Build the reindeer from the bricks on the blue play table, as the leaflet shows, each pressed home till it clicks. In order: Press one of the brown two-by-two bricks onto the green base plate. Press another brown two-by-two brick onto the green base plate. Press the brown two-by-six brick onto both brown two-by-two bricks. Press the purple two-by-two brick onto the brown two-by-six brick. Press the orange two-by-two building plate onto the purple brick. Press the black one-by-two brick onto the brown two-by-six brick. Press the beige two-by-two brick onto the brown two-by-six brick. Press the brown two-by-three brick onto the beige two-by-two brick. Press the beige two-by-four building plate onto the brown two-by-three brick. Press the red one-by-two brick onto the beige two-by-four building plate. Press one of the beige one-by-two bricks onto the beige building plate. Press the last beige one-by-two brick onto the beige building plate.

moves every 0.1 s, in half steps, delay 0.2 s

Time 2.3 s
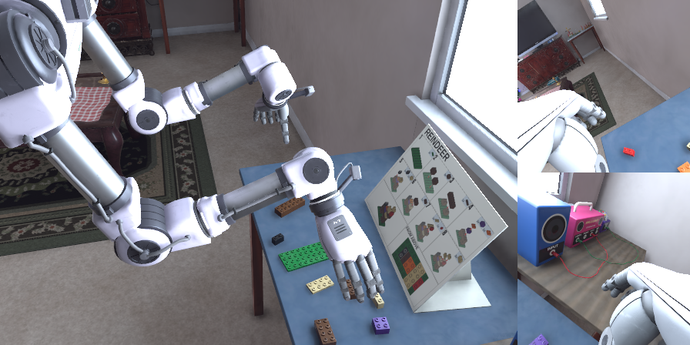C536 R548668405521597508537499407096t515488623i526605624m505606625r484606622l460602603e451634395 L513665532512599503526500403096t515512623i526395624m505394625r484394622l460398603e432632499

hold
R501500498
R505498496498502496500
R510496490497504490500
R517492483493506485500
R525488473491510478500
R531482471489510472500
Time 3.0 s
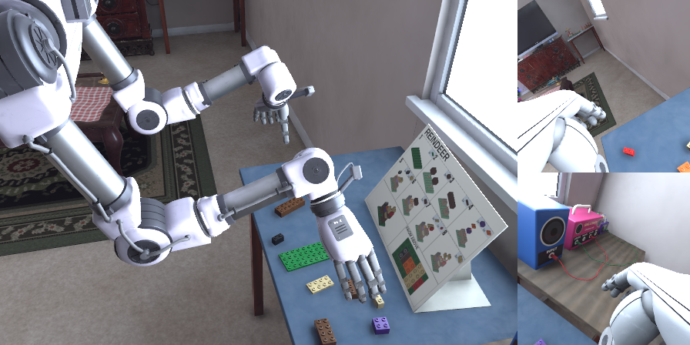C536 R550667403527596504534495406096t515488623i526605624m505606625r484606622l460602603e451634395 L513665532512599503526500403096t515512623i526395624m505394625r484394622l460398603e432632499

R535478466488510466500
R539470464485510459500
R542460464484508454500
R544452468482504450500
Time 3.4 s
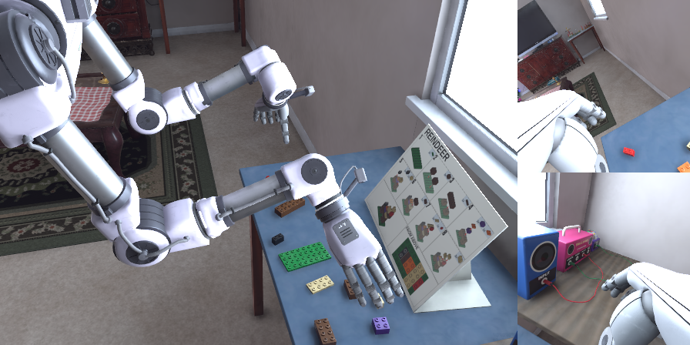C536 R557663397547588495525481405096t515488623i526605624m505606625r484606622l460602603e450634395 L513665532512599503526500403096t515512623i526395624m505394625r484394622l460398603e432632499

R543444472480500446500
R541436481480492443500
R539432494481484441500
R534430508481476444500
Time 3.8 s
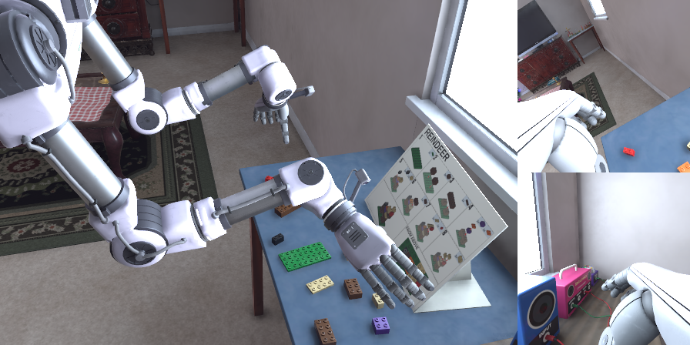C536 R568651390575564484513462408096t515488623i526605624m505606625r484606622l460602603e449634395 L513665532512599503526500403096t515512623i526395624m505394625r484394622l460398603e432632499

R528434526482468450500
R524444542482458454500
R516456559483450463500
R510474572485444474500
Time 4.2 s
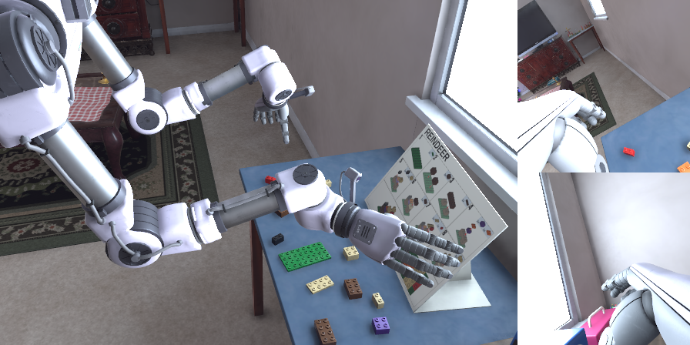C536 R576635393596528496512445417096t515488623i526605624m505606625r484606622l460602603e447635395 L513665532512599503526500403096t515512623i526395624m505394625r484394622l460398603e432632499

R501494580488438486500
R496512584490434500500
R492528576494434515500e495504494
R489540562498442526500e499502492
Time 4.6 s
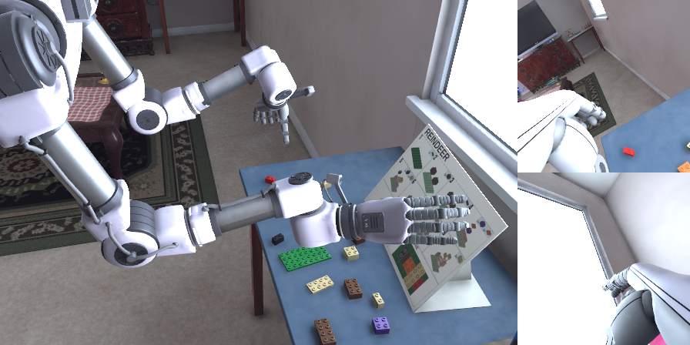C536 R577630411592514536536434434096t515488623i526605624m505606625r484606622l460602603e444635395 L513665532512599503526500403096t515512623i526395624m505394625r484394622l460398603e432632499

R487552545502450538500
R485558524503462550500
R485564504503476557500
R483568485504488562500
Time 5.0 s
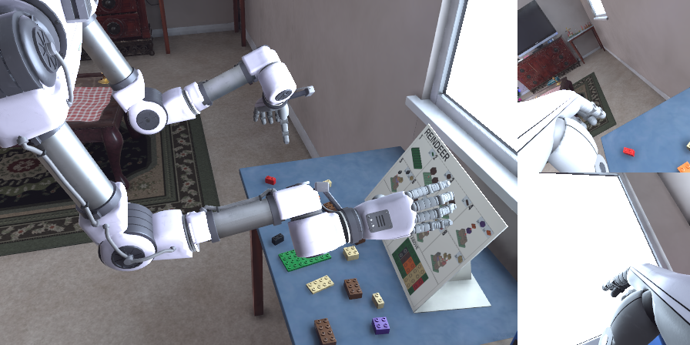C536 R574641424565532569572446457096t515488623i526605624m505606625r484606622l460602603e445636393 L513665532512599503526500403096t515512623i526395624m505394625r484394622l460398603e432632499

R482570467503502564500
R481568451500516564500
R479562437498528560500
R478554425497538558500
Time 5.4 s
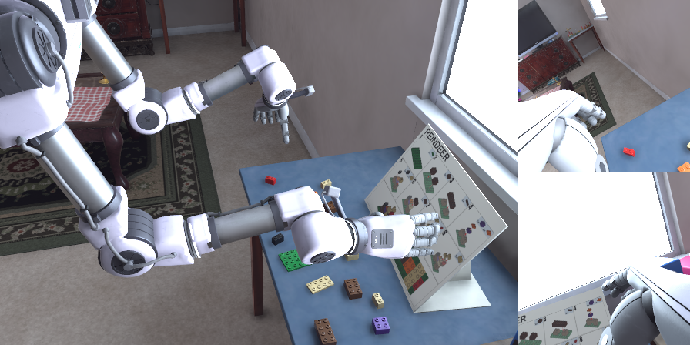C536 R569658418539557572590490458096t515488623i526605624m505606625r484606622l460602603e446636390 L513665532512599503526500403096t515512623i526395624m505394625r484394622l460398603e432632499

R477544416495546551500
R476534408491554546500
R471522407488558536500
R470512406487560528500
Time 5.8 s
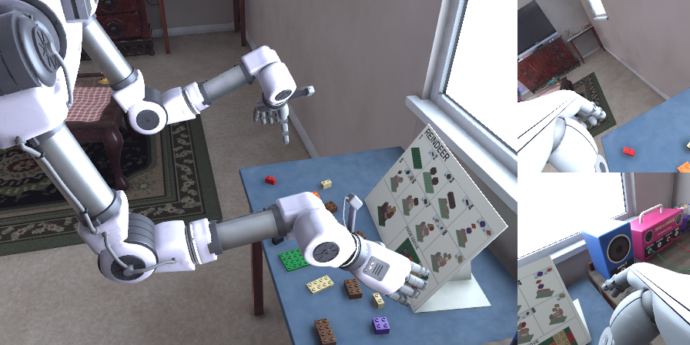C536 R564668402535572560573519435096t515488623i526605624m505606625r484606622l460602603e447636387 L513665532512599503526500403096t515512623i526395624m505394625r484394622l460398603e432632499

R469502408487562521500
R470494413487560515500
R470488423486556509500
R469484430486552505500
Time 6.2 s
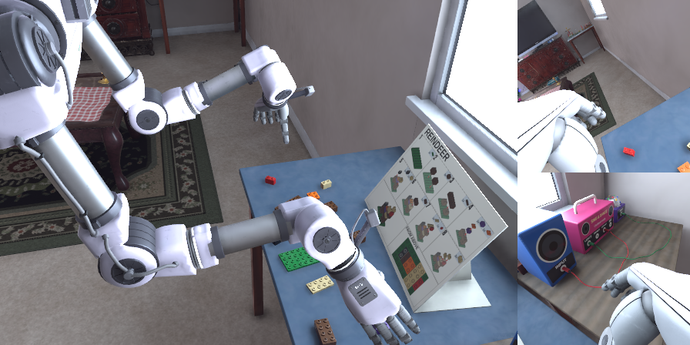C536 R558670381542584536533522408096t515488623i526605624m505606625r484606622l460602603e448635384 L513665532512599503526500403096t515512623i526395624m505394625r484394622l460398603e432632499

R469482440487546501500
R473480448487540498500
R476482458487534498500
R481484469490526497500
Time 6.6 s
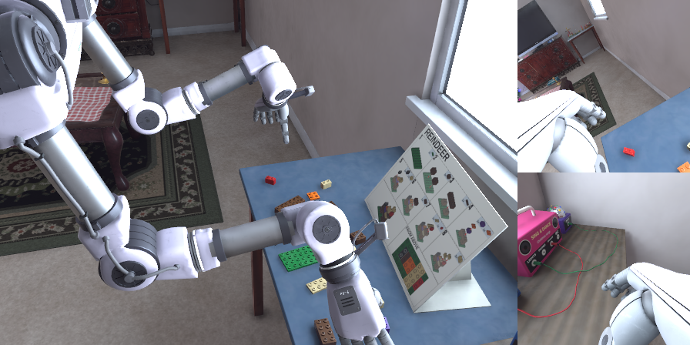C536 R551666365549587510497513401096t515488623i526605624m505606625r484606622l460602603e448635383 L513665532512599503526500403096t515512623i526395624m505394625r484394622l460398603e432632499

R488488479494518498500
R492492487496512499500
R498496493498506499500
R498500499
